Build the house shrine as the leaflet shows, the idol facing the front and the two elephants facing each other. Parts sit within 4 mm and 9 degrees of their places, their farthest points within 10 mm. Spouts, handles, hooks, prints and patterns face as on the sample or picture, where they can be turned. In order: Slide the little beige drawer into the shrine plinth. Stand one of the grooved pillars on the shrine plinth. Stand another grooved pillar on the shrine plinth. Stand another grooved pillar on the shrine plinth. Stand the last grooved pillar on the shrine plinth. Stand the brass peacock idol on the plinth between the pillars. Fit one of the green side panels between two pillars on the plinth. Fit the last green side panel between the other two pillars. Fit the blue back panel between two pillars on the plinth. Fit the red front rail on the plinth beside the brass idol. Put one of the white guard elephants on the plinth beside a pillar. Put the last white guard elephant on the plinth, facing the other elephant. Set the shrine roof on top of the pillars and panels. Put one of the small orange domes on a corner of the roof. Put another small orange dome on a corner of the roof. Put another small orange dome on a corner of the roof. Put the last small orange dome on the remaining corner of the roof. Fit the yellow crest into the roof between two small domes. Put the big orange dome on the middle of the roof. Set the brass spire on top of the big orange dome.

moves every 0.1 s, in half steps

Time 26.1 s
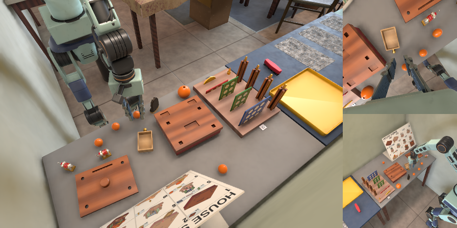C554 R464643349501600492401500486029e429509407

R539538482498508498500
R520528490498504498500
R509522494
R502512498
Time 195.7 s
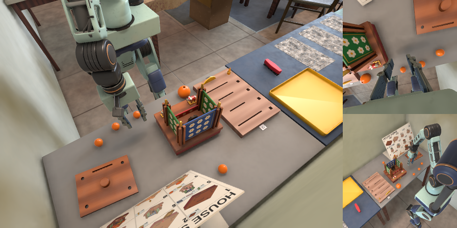C554 R462636339510599505411511456046e448494386

R440510414495502507500
R445508409495502507500
R450508404495504507500
R455506401495504507500
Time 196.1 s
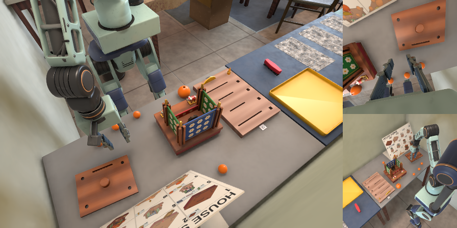C554 R451638322506600503410507458046e446502377

R458506403495504507500
R458506403495504507500
R462512412
R468518425497502505500
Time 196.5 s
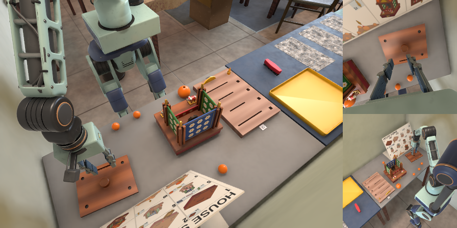C554 R441640299502600501409502460046e444513368

R477528450
R491534475
R496528491496500501500
R499518496
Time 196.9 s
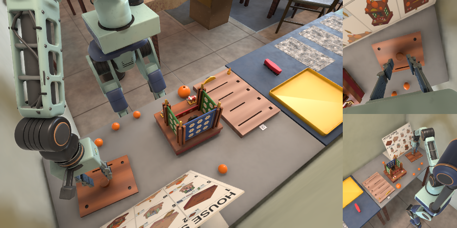C554 R439646294500600500408500460046e443521363

R500510500
hold
hold
hold
R502512502500502500500
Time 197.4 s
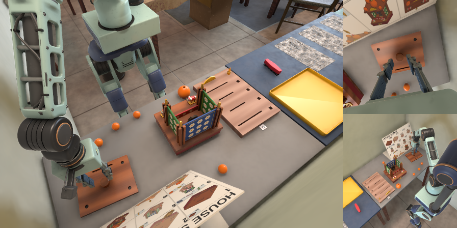C554 R439647294500600499408500460046e444521362

R502528502
R500536502
R500534500
R500524500
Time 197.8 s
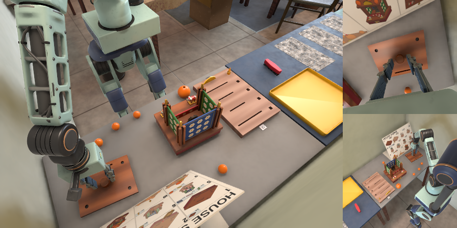C554 R439653294500600500408500461046e444525360

R500516500
hold
hold
R500500500500500500460
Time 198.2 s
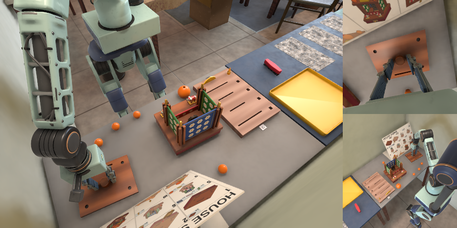C554 R439656294500600500408500461046e444527360

R500500500500500500460
R500500500500500500460
R500500500500500500462
R500500500
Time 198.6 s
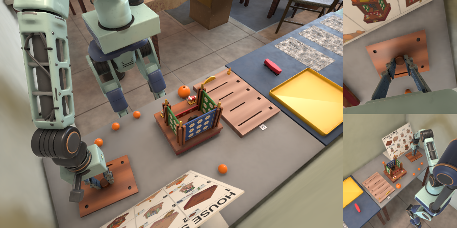C554 R439656294500600500408500461030e444527360

hold
hold
hold
R500484500
